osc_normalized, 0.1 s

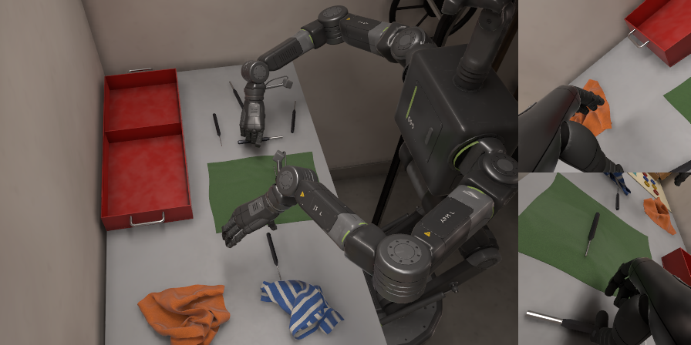R 424 -296 35, 0 1 -100, 23 97 1, 12, tips 17 28 106, 17 66 108, 6 43 74, -10 40 66, -22 39 60. L 520 111 164, 0 0 -100, -100 0 0, 96, tips 15 12 123, 21 -106 124, 4 -106 125, -13 -107 122, -28 -104 102. Base. Camera 622 759 1234, -12 -61 -79, -98 18 0

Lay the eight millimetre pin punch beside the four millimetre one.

[0.009, -0.039, -0.014, 0.002, -0.002, 0.093, 0.75, 0.000, 0.000, 0.000, 0.000, 0.000, 0.000, 0.000, 0.000, 0.000, 0.000, 0.000, 0.000, 0.000, 0.000, 0.000, 0.000, 0.000, 0.000, 0.000, 0.000, 0.000, -1.00, 0.000, 0.000, 0.000, 0.000, 0.000, 0.000, 0.000, 0.000, 0.000, 0.000, 0.000, 0.000, 0.000, 0.000, 0.000, 0.000, 0.000, 0.000]
